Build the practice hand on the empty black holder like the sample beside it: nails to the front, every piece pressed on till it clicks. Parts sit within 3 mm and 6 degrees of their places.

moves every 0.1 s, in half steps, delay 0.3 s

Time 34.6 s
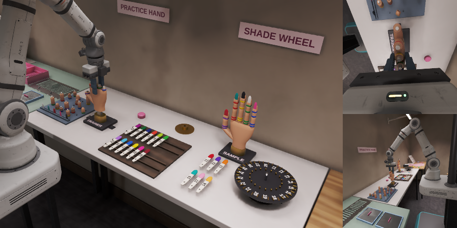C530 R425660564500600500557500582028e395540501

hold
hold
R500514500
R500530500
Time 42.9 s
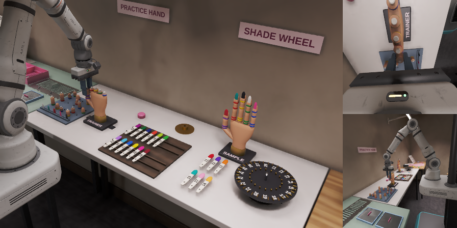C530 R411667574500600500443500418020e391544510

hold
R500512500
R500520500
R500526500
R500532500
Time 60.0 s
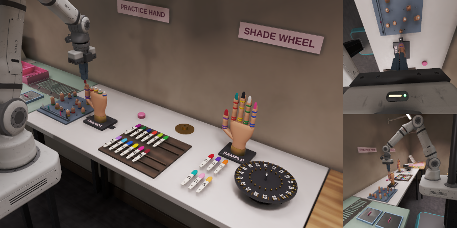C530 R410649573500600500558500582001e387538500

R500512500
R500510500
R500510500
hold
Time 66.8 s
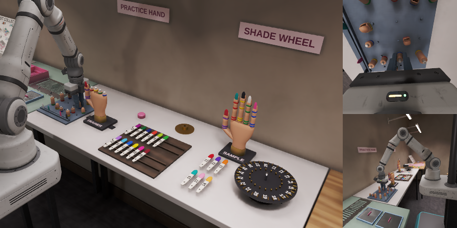C530 R395693593500600500557500582016e387561535

R500412498
R501392496
R508382492
R516380485
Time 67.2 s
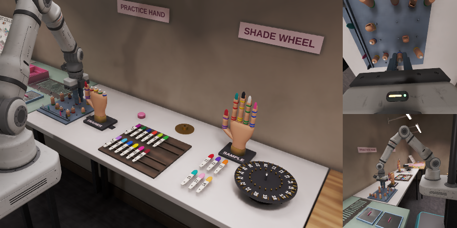C530 R395682593500600500557500582016e386556529

R531388472
R546398459
R562418443
R575436431
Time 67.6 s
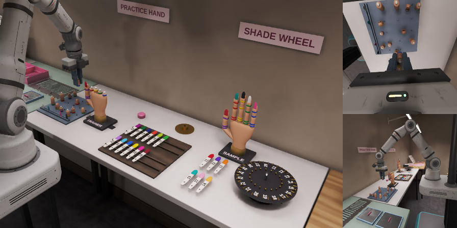C530 R399657590500600500557500582016e386545514

R583460425
R588478422
R586496421
R581508426
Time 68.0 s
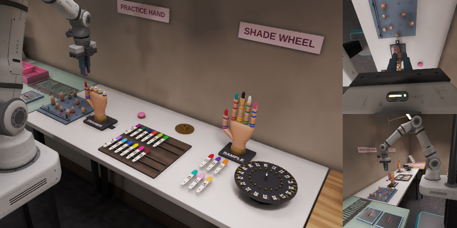C530 R414642576500600500557500582016e388538499

R560516446
R539518466
R518512484
hold
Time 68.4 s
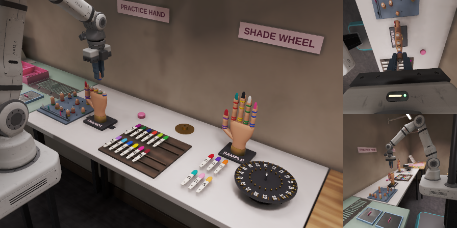C530 R431643561500600500557500582016e392536491

hold
hold
hold
hold
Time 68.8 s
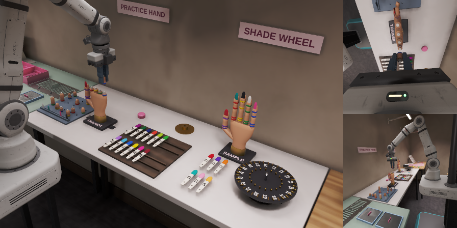C530 R433644559500600500557500582016e393536491

hold
R500520502
R500540502
R500544502
R498534500
R499526498
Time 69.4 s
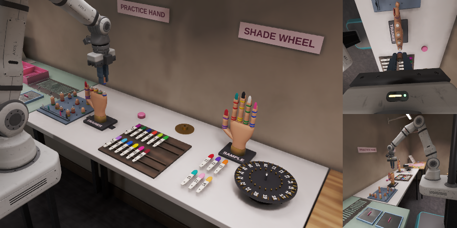C530 R433647559500600500557500582016e394537493

R500520500
R500514500
R500512500
hold
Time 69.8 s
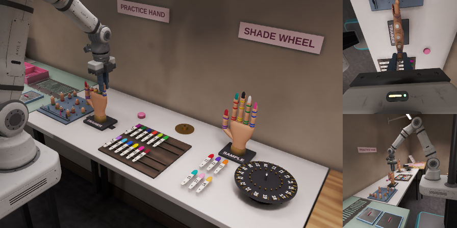C530 R433654559501600500557500582016e395538496

hold
R500512500
R498520500
R498526500
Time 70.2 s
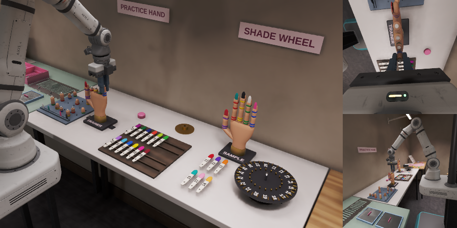C530 R433655559500600500557500582016e396539497

R498532500
R498534500
R498532500
R498518500
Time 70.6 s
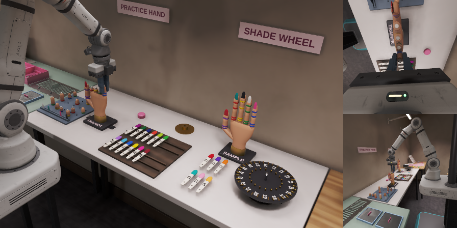C530 R433656559501600501557499582016e396539497

R498506500
R498498500
R498494500
hold
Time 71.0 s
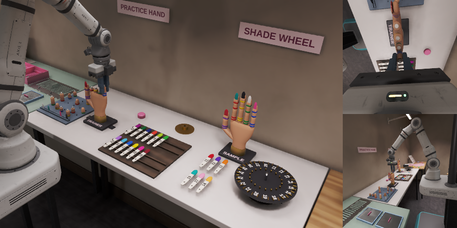C530 R433656559500600500557500582016e396539497

hold
R498492500500500500511
hold
hold
R500496500
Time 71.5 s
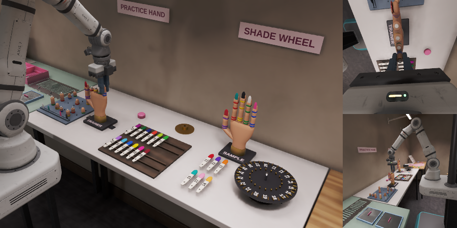C530 R433656559500600500557500582016e396539497

hold
hold
R500488500
R500466500
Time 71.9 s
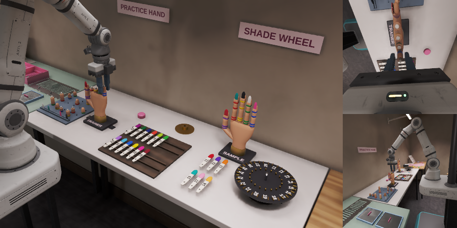C530 R433655559500600500557500582027e396539496

R488444506
R467430517
R439446533
R412482552
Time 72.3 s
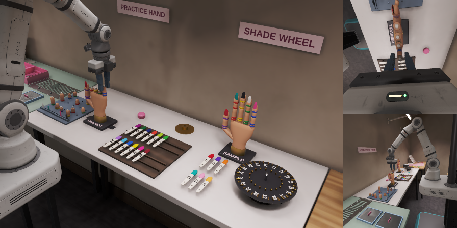C530 R432649560500600500557500582027e393537493

R400516561
R396538560
R398550559
R401558557
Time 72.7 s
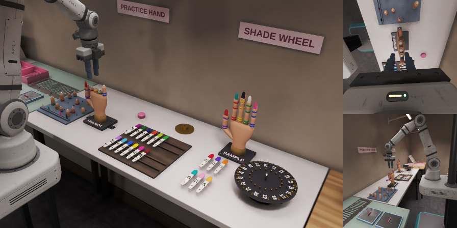C530 R415643569501600500557500582027e388537494

R403562558
R403564556
R405568554
R407570555501500502500
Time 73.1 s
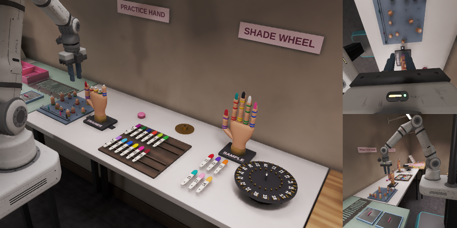C530 R394655581501600500557500582027e383541507

R410572553
R415572550
R429564541
R451548528
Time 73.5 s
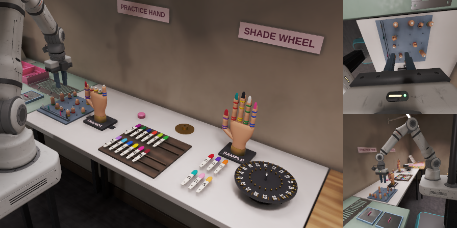C530 R374669593500600499557500582027e375550522

R472528516
hold
R498502501
hold
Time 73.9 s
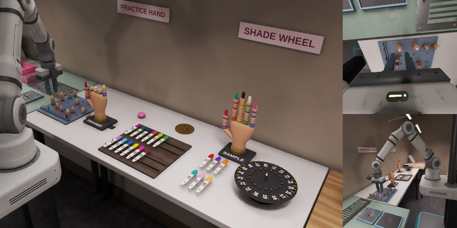C530 R362680599500600500557500582027e370557531

hold
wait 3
R500522500
R500544500
R500554502
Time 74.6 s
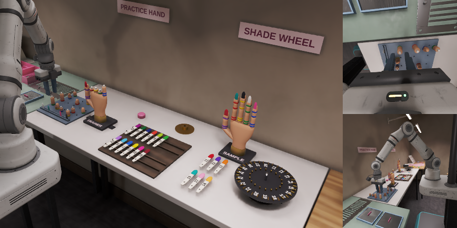C530 R362680599500600500557500582027e369558532

R500550502
R498534500
R498520500500500500473
R500508500
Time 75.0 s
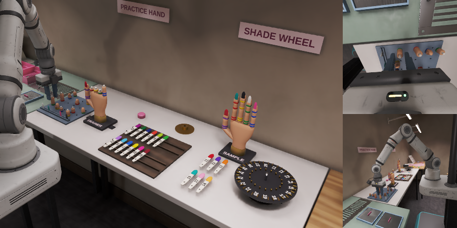C530 R362689599500600500557500582027e369563537

hold
hold
R500494498
R500472498
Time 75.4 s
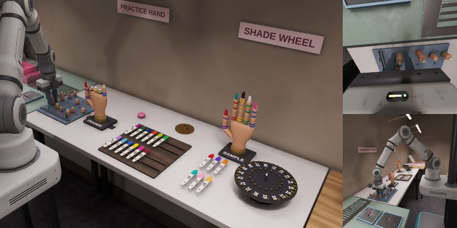C530 R362693599500600500557500582018e369564538

R503442497
R521412488
R543394475
R569396460
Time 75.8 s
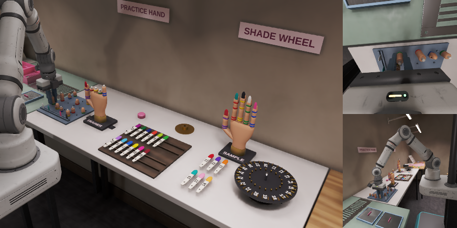C530 R362689599500600500557500582017e369561535

R585408452
R597418446
R599424443
R604430440
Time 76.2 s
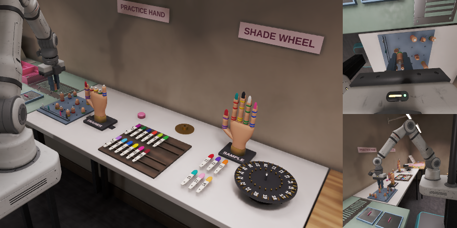C530 R373668593500600500557500582017e376548520

R607436438
R609442437
R611446437
R613458438
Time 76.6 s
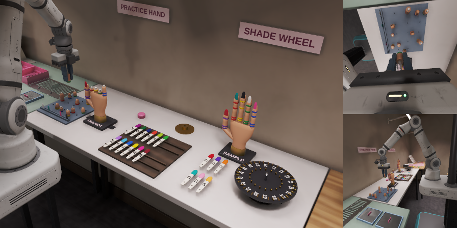C530 R394652581499600500557500582017e384539503

R610472439
R585498454
R552518471
R524518487
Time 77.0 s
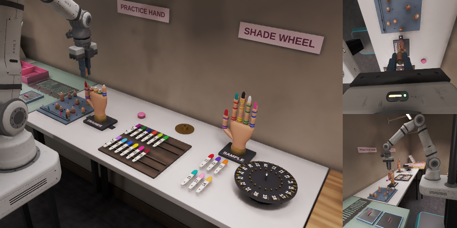C530 R418641568499600501557500582017e389536492

R509508496
hold
hold
hold
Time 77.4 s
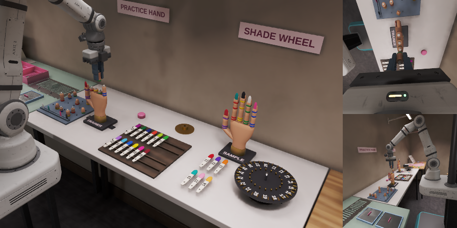C530 R428643563500600500557500582017e391536492

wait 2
R498520501
R498540501
R498544501
R500534500
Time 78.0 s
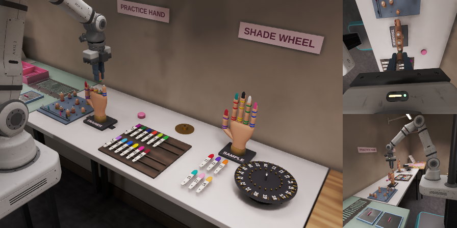C530 R428644563500600500557500582017e392537493

R500526498
R500522498
R500514500
R498512501
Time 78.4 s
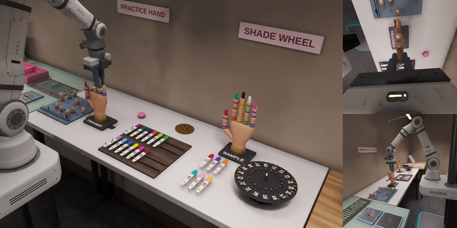C530 R428652563500600500557500582017e394538497

hold
hold
R498512500
R498520500
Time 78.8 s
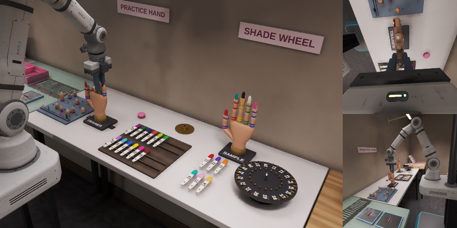C530 R428655563500600500557500582017e394539498

R498526500
R498532500
R498534500
R498532501
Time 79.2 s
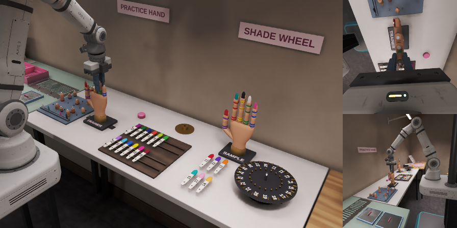C530 R428655563500600501557499582017e394539498

R498520500
R498508500
R498502500
R498496500
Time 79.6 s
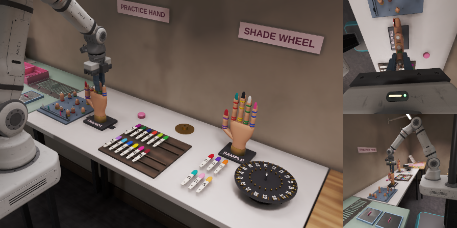C530 R428655563500600500557499582017e394539498

hold
hold
R498496500500500500510
hold
hold
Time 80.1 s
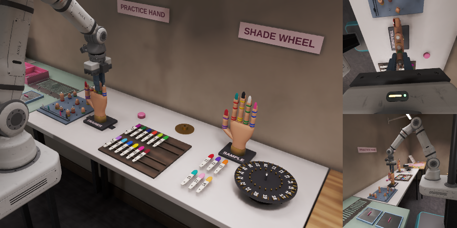C530 R428655563500600500557500582017e394539498

hold
R500494500
R500470500
R500444502
R496432509
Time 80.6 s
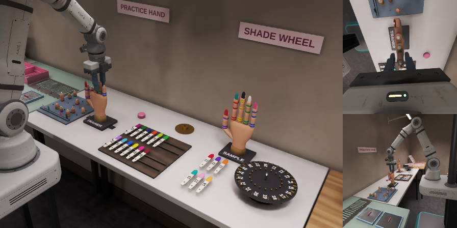C530 R428654563500600500557500582027e394539497

R486442524
R469476556
R449516587
R441548603
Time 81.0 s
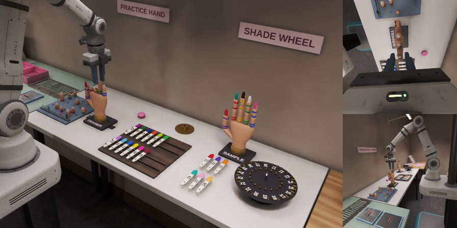C530 R427643564500600500557500582027e391537493

R442564602
R445576596
R448588591
R455600578
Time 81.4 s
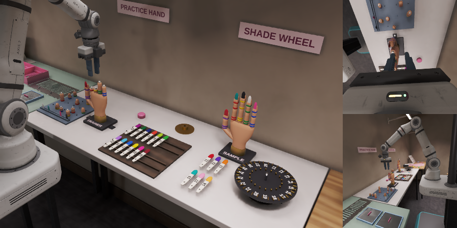C530 R416647582500600499557501582027e391543509

R463604561
R477592538
R490570518
R499538506
